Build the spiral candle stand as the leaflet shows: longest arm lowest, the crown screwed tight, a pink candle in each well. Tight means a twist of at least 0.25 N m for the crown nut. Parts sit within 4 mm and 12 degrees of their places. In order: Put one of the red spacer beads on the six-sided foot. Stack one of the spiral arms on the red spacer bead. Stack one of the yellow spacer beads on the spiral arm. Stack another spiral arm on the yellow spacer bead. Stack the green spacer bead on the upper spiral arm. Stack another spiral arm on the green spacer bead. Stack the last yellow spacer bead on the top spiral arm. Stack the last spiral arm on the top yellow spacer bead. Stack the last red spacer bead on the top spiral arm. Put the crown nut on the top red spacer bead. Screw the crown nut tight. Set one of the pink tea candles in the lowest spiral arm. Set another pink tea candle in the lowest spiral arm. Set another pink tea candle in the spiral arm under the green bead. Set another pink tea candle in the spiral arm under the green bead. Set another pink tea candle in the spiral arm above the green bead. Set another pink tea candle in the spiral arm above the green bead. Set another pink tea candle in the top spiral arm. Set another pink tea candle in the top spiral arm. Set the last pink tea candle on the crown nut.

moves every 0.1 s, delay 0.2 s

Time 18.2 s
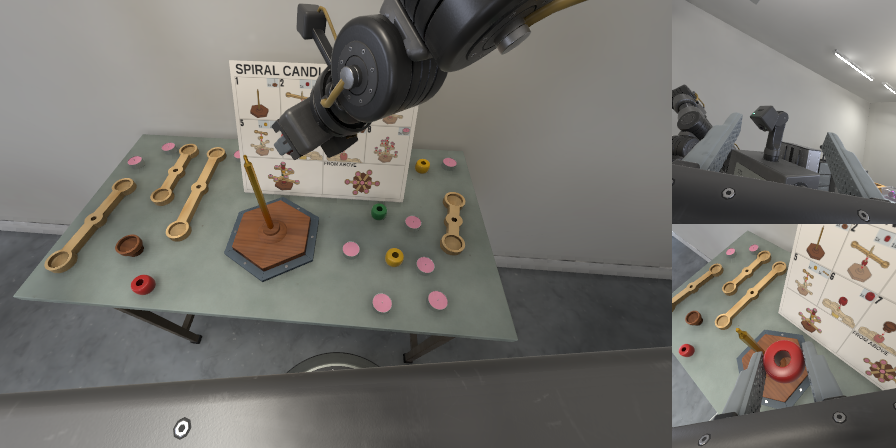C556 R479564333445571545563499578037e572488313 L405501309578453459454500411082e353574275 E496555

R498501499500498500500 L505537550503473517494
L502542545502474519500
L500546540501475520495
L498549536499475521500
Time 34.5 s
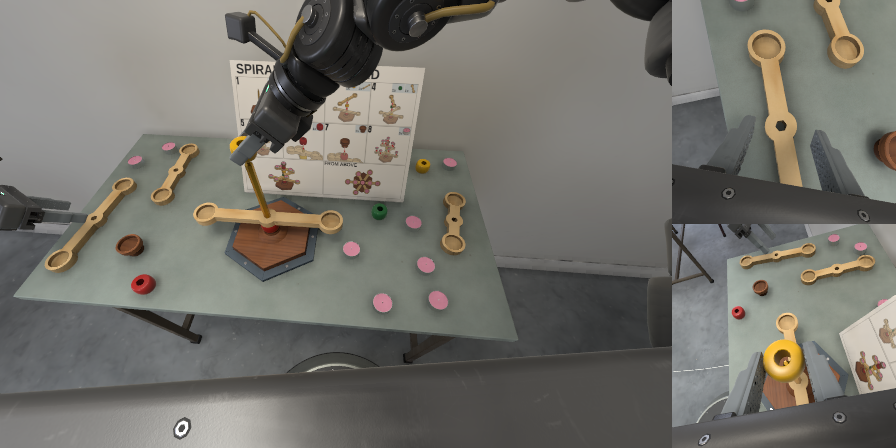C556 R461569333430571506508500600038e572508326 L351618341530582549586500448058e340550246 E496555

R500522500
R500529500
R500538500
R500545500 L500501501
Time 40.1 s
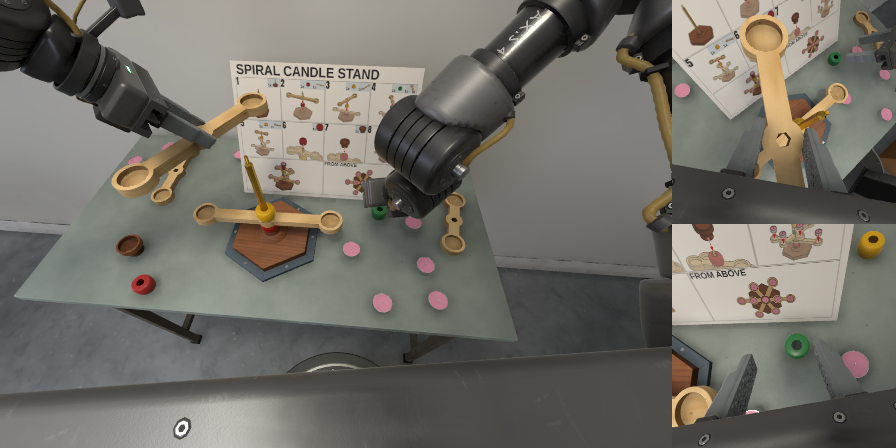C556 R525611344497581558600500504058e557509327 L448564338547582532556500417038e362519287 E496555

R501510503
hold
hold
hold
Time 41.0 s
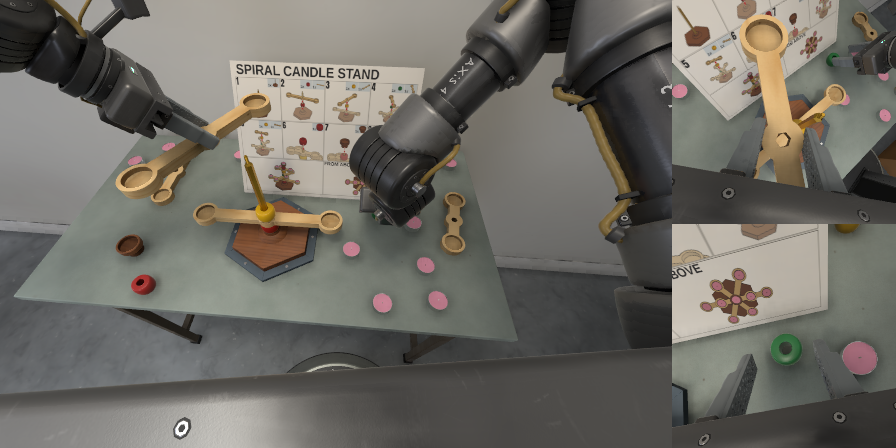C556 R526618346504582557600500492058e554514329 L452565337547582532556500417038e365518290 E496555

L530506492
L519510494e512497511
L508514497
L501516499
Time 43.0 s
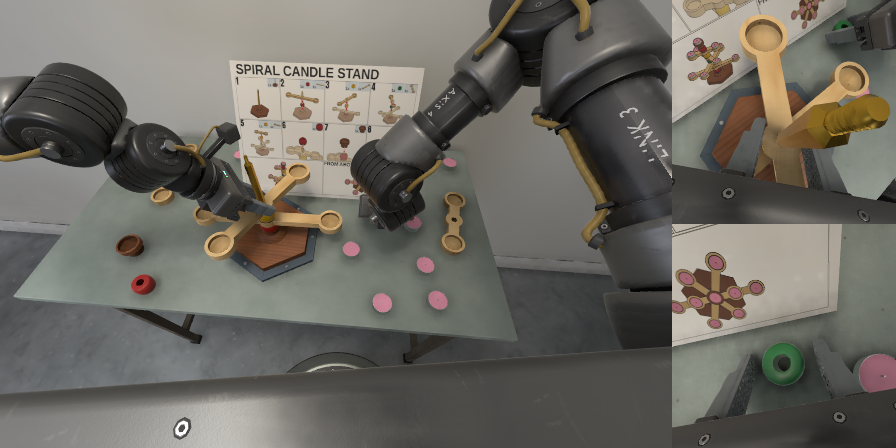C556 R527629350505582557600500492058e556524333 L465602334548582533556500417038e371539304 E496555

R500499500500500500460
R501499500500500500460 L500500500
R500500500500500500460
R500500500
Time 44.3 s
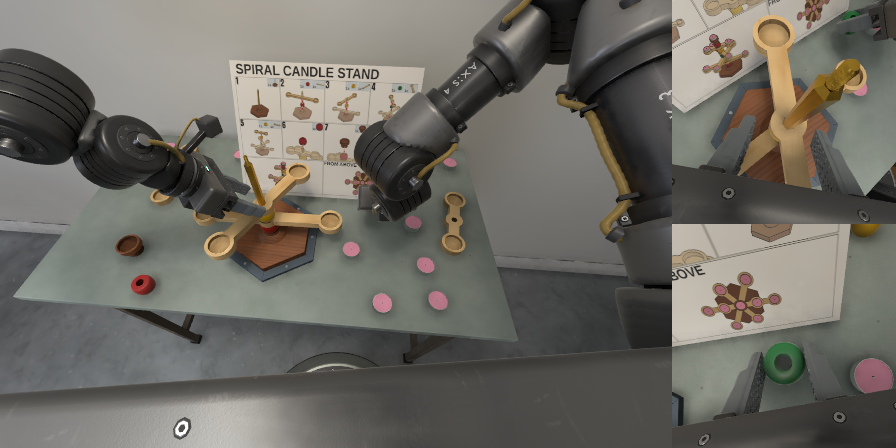C556 R524617350498582557600500503038e562512329 L456596331546582535561500421058e363535294 E496555

R467448491500471500500e536471482 L446505516500485500500
R464450491499471501500e532477483 L448509523500485501500
R463453491499471501500 L451512527500486501500
R461453490500471501500 L453514530500485500500
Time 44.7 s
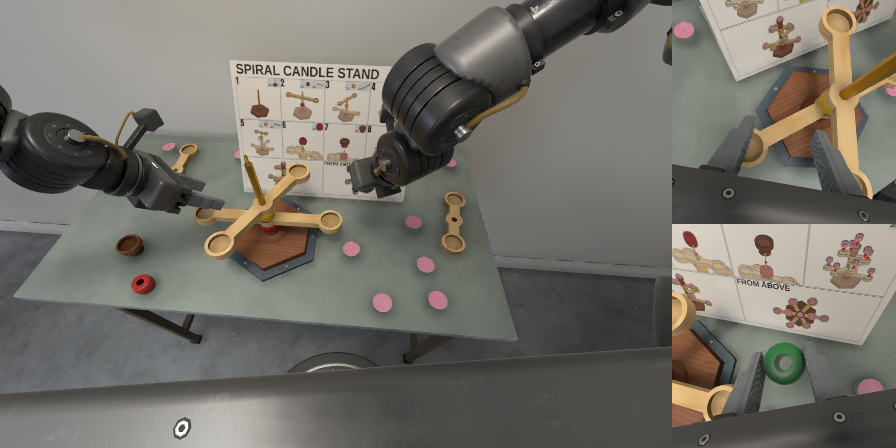C556 R509593346474582551589499546038e576499321 L432597337536582545578500437058e352538279 E496555

R459454488500471500500 L455515533500485500500
R457457487500472500500 L457515536500485500500
R456460487499473501500 L459516539500485501500
R459469488499476501500e489494498 L462516540500485501500
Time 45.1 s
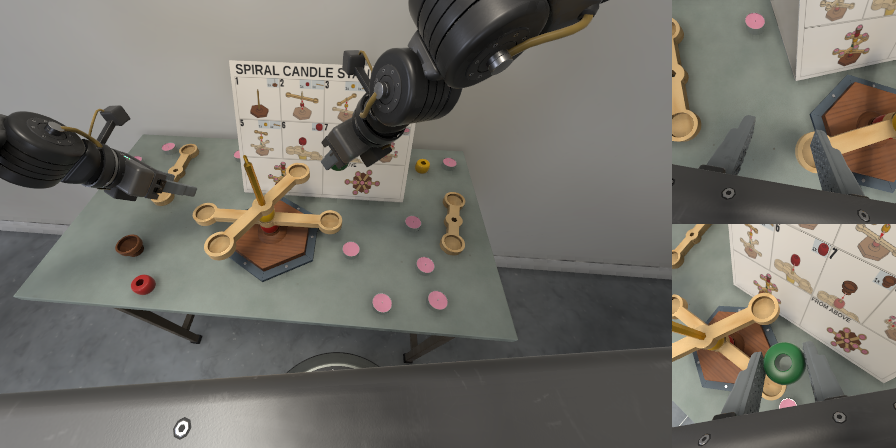C556 R495576342458582539567499574038e580494317 L415602348528582550588500452058e349543275 E496555

R464478490500479501500e485496499 L464516541500485501500
R472488492500484500500 L465517543501485500500
R481496495500490500500 L469518542501485500500
R490499497 L474518539501487501500e513504523
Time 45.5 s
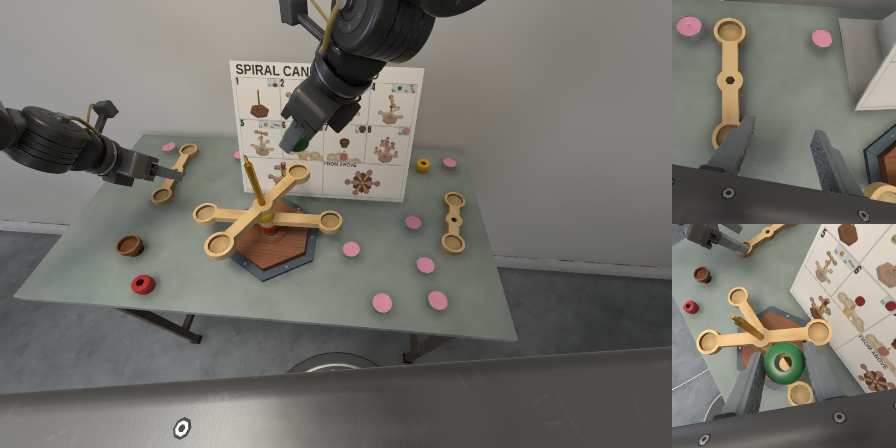C556 R479564337448582523540500592038e575492316 L399608365516582554596500472058e351546279 E496555

L481517533500489501500e513505522
R501500500 L489514524501491500500e511506516
L495511514501494500500
L498506506
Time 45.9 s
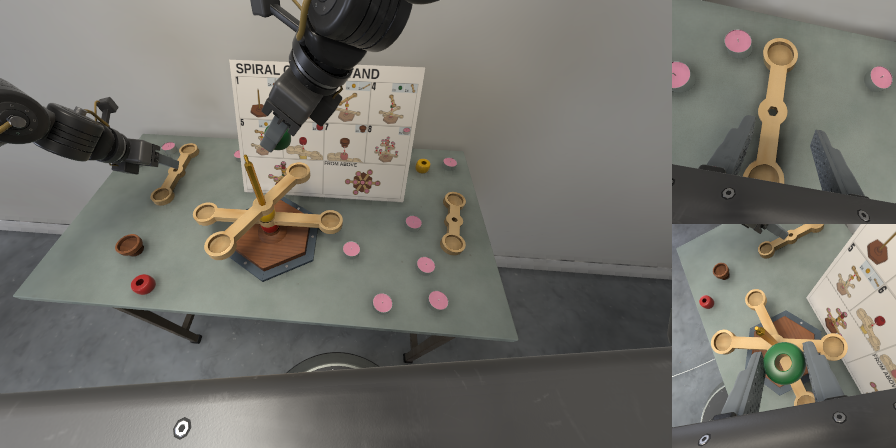C556 R475564336446582519534500594038e573493317 L389616379507582556599500489058e356549287 E496555

L500501503
hold
L502500500
hold
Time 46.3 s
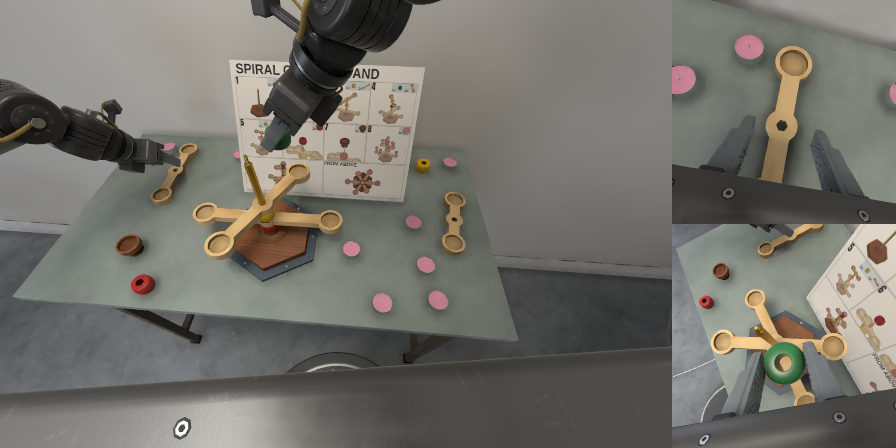C556 R475564336446582519534500594038e574492317 L388618382504582557600500492058e357549288 E496555

R497500499
R491501498
R482501497
R473502495
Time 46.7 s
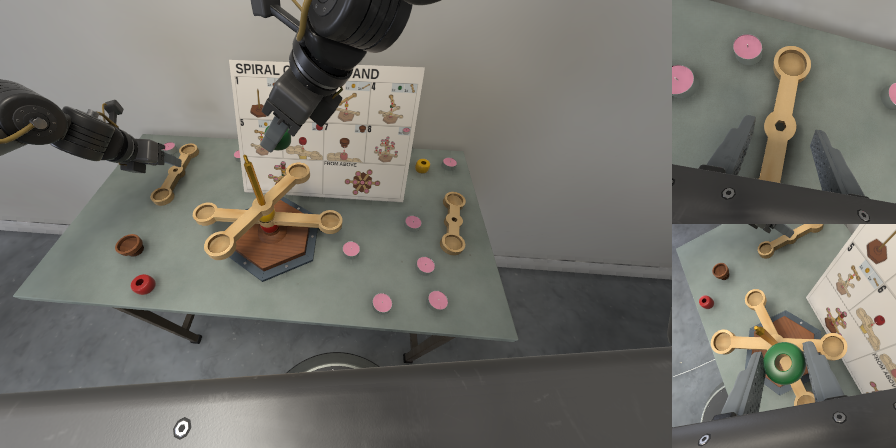C556 R475564336446582519534500594038e572492317 L388618382504582557600500492058e357549288 E496555

R470504494
R474508494
R483512496
R493514498
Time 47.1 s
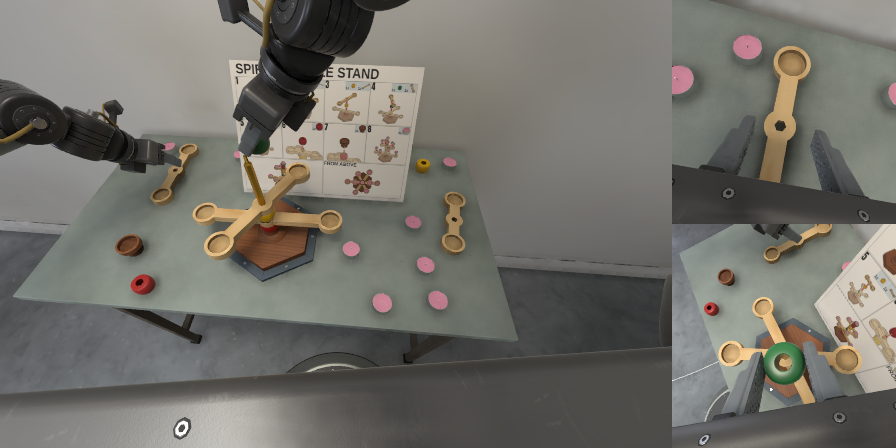C556 R464566334447582519534500594038e561493318 L388618382505582557600500492058e357549288 E496555

R499516500
R501516500
R501520500
R500525500e496512508
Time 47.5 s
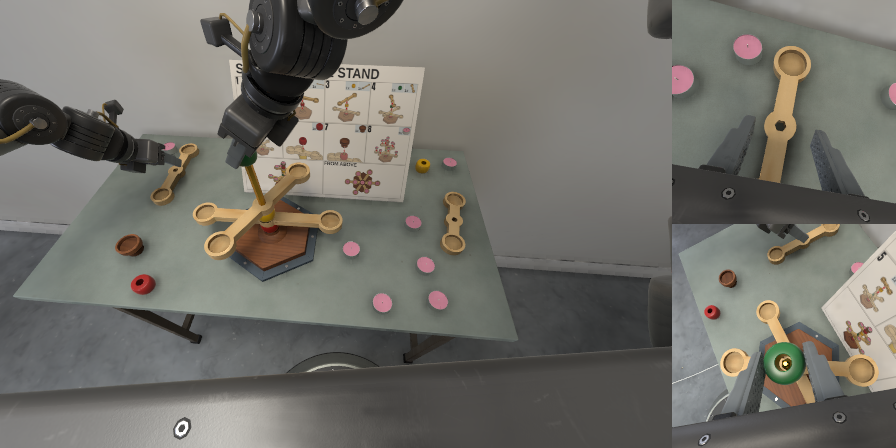C556 R461572334446582519534500594038e558497320 L388618382504582557600500492058e357549288 E496555

R500533500e494517510 L500502501
R500540500e493524513 L500507503
R501542500e494526513 L501515506
R501536500 L501522509
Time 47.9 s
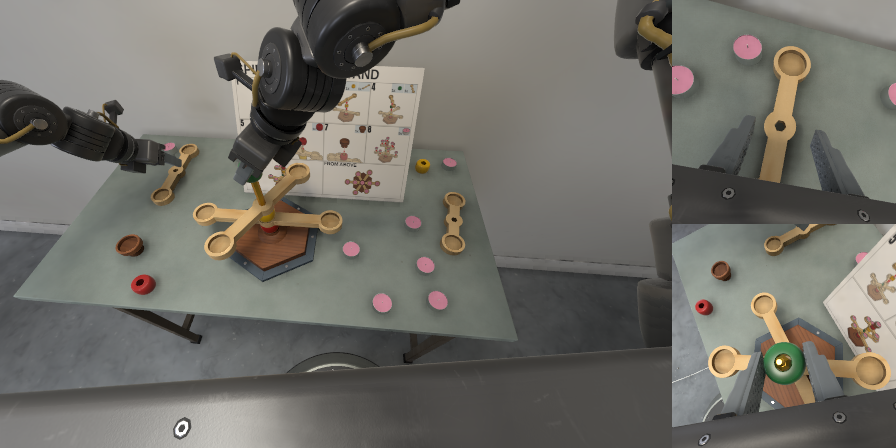C556 R461585334446582519534500594038e556505325 L388619383505582557600500492058e357550289 E496555

R500526499 L500523510
R500517500 L500518507
R500510500 L500511504
R501504500 L500505501
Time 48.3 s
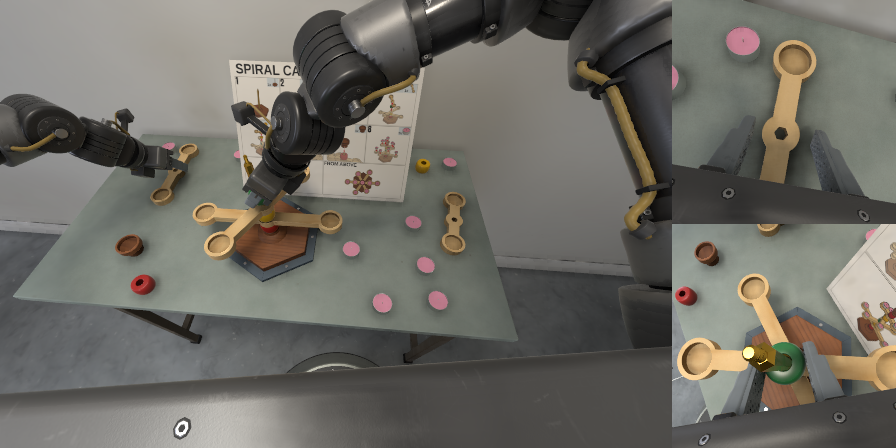C556 R461597333446582519534500594038e554512328 L388628386505582557600500492058e360554292 E496555

hold
L500500500500499500500
R500502500500500500519 L500500500500499500460
L501500501500500500460
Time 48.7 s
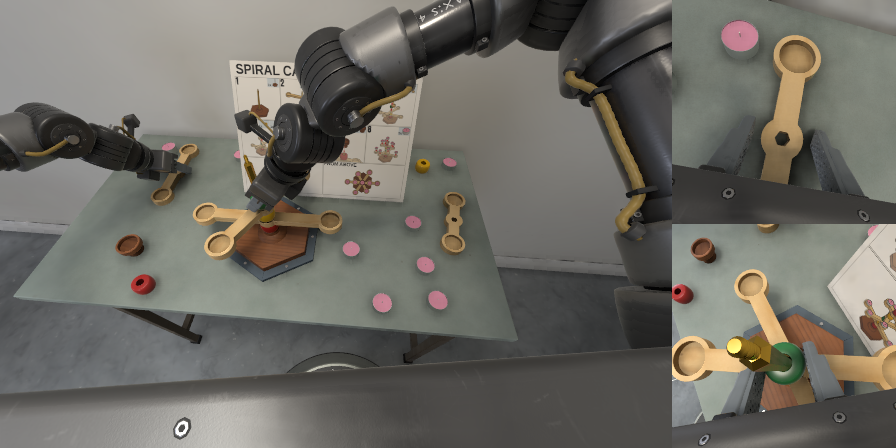C556 R461598334446582520534500594038e554513329 L388629387504582557600500492058e360555293 E496555

L500500501500500500460
L500500500500500500460
hold
hold
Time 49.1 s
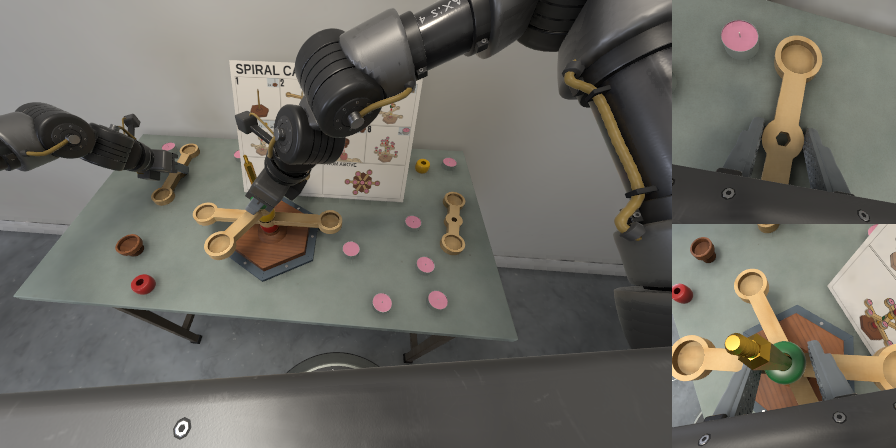C556 R461599334446582520534500594057e553513329 L388629387504582557600500493040e360555293 E496555

hold
hold
R502493499 L501493500
R504485498 L501485499
R511474495500501500500 L504472495500499500500
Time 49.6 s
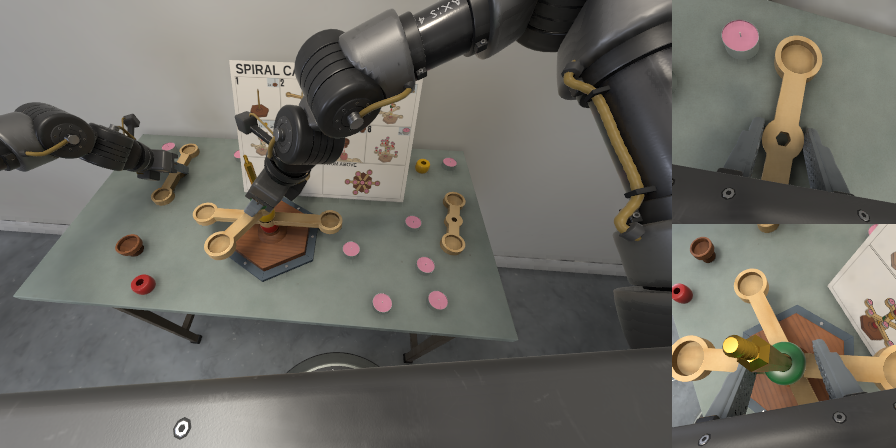C556 R461598333446582520534500594057e554513328 L388629386504582557600500493040e360554292 E496555

R520467492500502501500 L508463489500497500500
R531463490500504501500 L513454483500495500500
R540463489500505501500e539468482 L519452478500494500500
R546466490501505501500e546470480 L523453475499494500500
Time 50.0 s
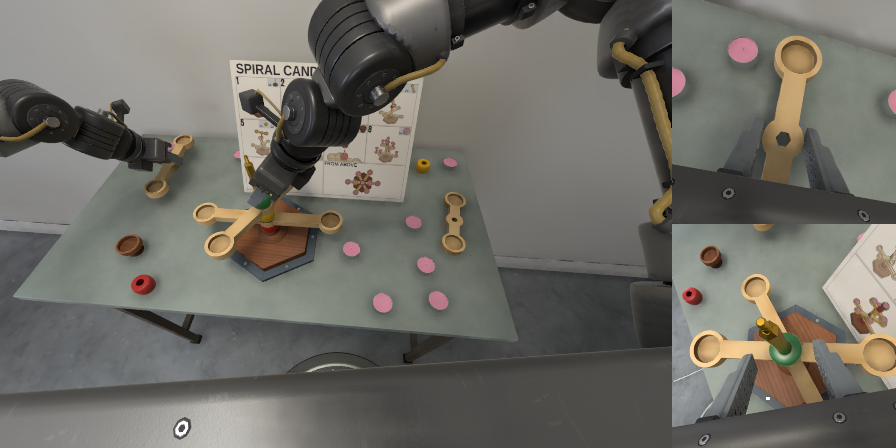C556 R469585331446581521537500593057e563504325 L391615383502582558600500497040e359548290 E496555

R549469491501505502500e551476478 L526456472499494500500
R552474495500505502500e555484478 L528458471499494501500e507469504
R554479498500506501500 L530461471500494501500e512459506
R556484502501506501500 L533462470500494500500e518448506
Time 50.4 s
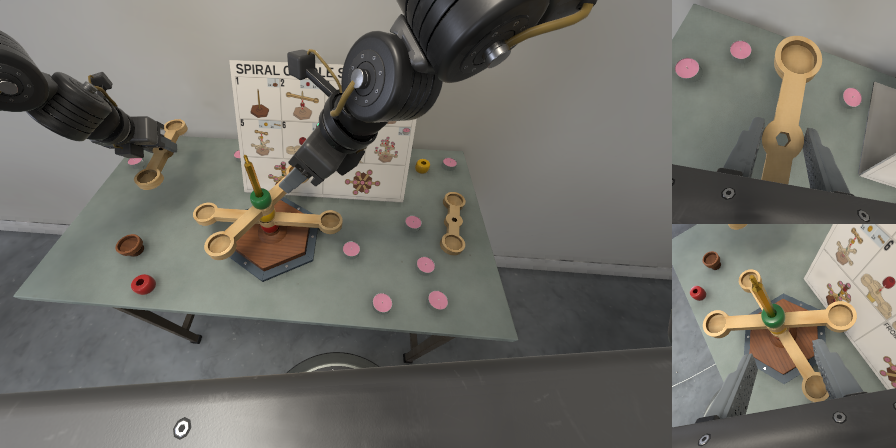C556 R488573327445580526544500590057e583494316 L401597372497582558600500505040e359537290 E496555

R557488505501505501500 L534465469499494500500e524443506
R557491510501505501500 L536466469499493500500e531438505
R558496513500505501500 L538468470499493500500e539434503
R556501517500506501500 L540470470499494500500e547432499
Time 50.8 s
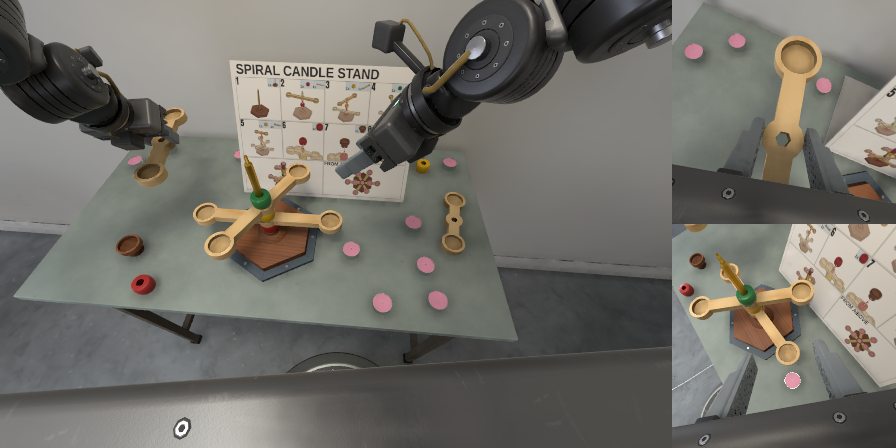C556 R514567330446578532551500586057e608495306 L417580358492581558599500515040e368515292 E496555

R555505520501506501500 L542471471499494500500e554433495
R552509523501505501500 L543474472499494500500e559439492
R550513527501505501500 L545476473499493500500e562447490
R547517531501506501500 L547479474499493500500e562457492
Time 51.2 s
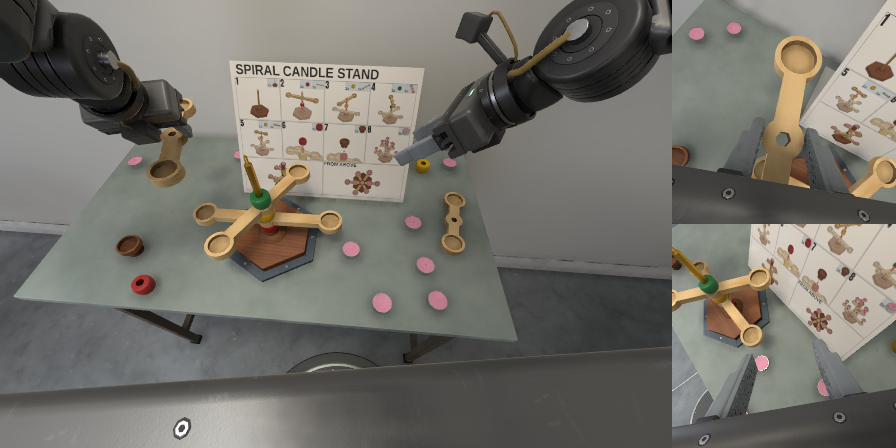C556 R534569337447577536557500582057e629506295 L431570348487581557597500522040e388489291 E496555

R544521532501506501500 L549481477499494500500e560467494
R540525534501506501500 L551484480499494500500e560475496
R536529536502506501500 L553488483499494500500e562481496
R531532537502506502500 L556493487500494500500
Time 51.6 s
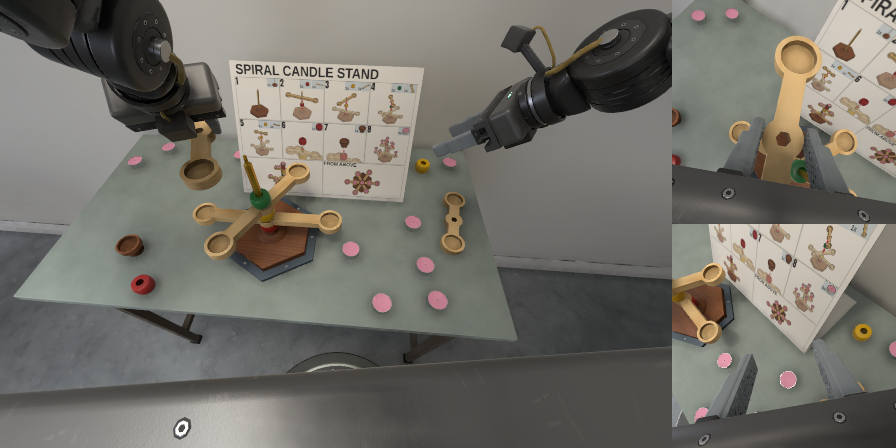C556 R552577350449575541563500578057e640519289 L451562338482582555595500531040e413474288 E496555

R528535538502506502500 L556497492500494500500
R522538539501506501500 L551502498500495500500
R517540538501505501500 L542507503500495499500
R509543537502505501500 L525511505500497499500e531506503
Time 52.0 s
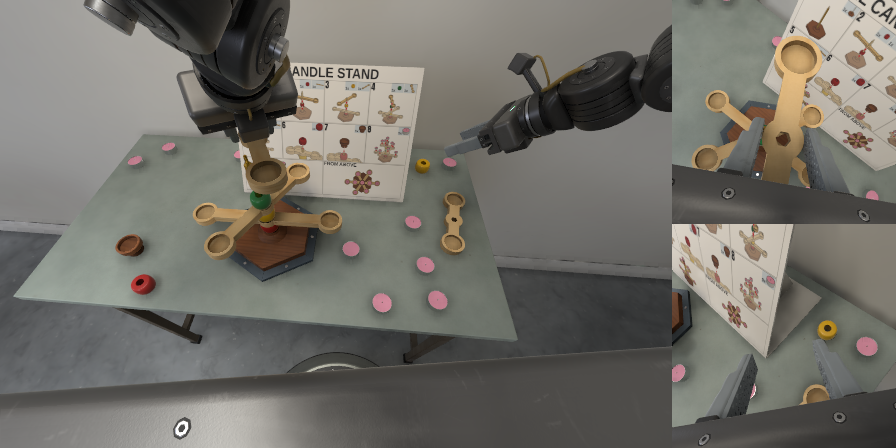C556 R564593368451573547570501572057e642530291 L475561335476582553592501540040e438471288 E496555

R503544535502506501500 L508510505500498500500e517502500
R497541530502506501500 L500505503e506500499
R493537525502505501500 Le501500500
R492528517502503501500 L499501500
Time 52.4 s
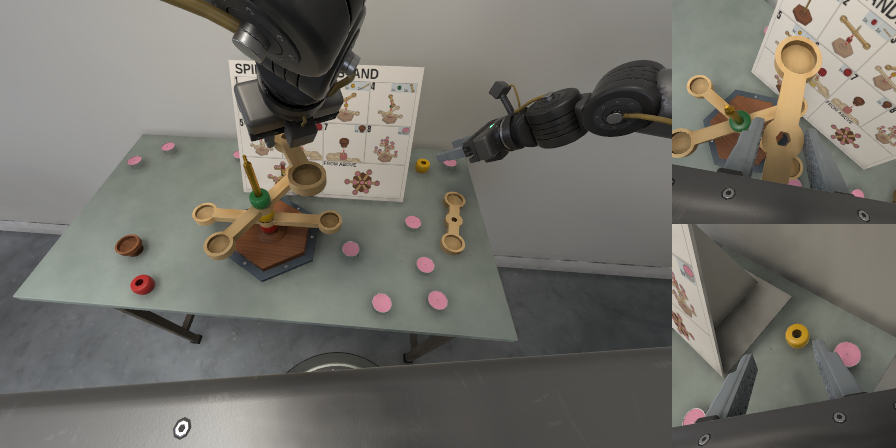C556 R566611381454572552575500567057e638538300 L480564336475582552590500543040e447473289 E496555

R493518510501502501500
R495508505
hold
hold
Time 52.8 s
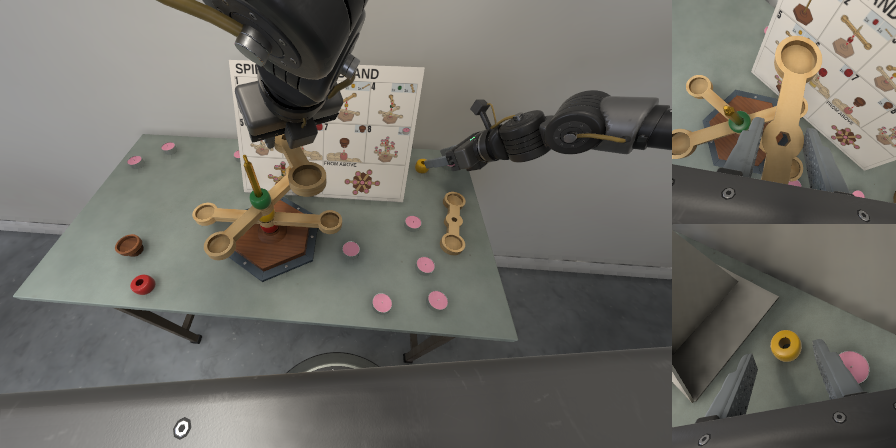C556 R565618385454571553576500565057e634543304 L480564336475582552590500543040e447473289 E496555

hold
hold
L494500499
L487500498
L477501497
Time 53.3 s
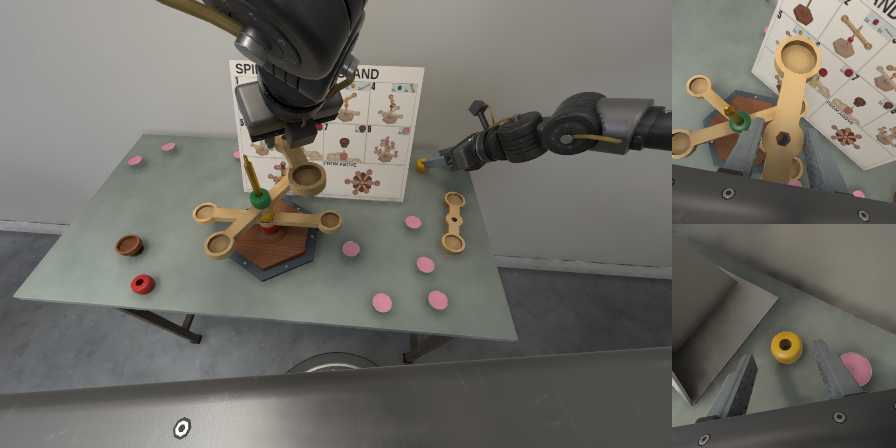C556 R564618385454571554576500565057e634543305 L479564336475582552590500543040e446473289 E496555

L470501497500499499500
L466502497
L468504497500499500500e475498499
L479509497
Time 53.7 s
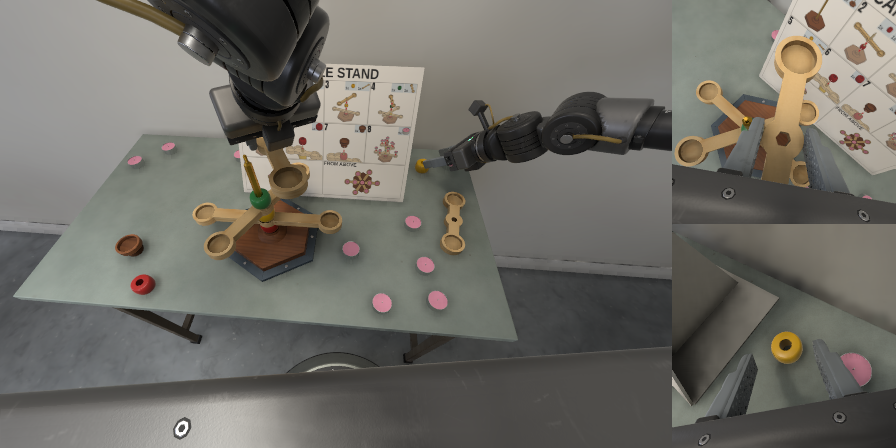C556 R564618385454571554576500565057e634543305 L470565335476582552590499543040e436472289 E496555

L491513498
L498516500
L500516501
L499517500
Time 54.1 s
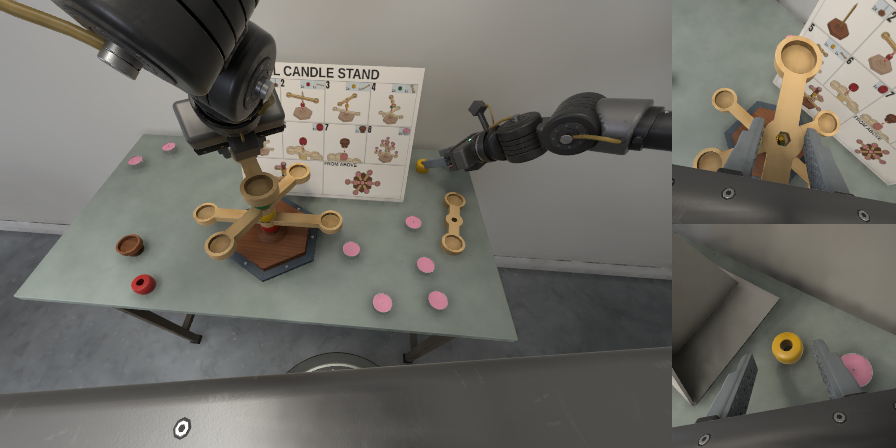C556 R564618385454571554576500565057e634543305 L462569334475582552590500544040e433474292 E496555

R499500500 L499519499
R498505503 L500527500
R496511506 L500533500
R492519509 L500533500e516519518
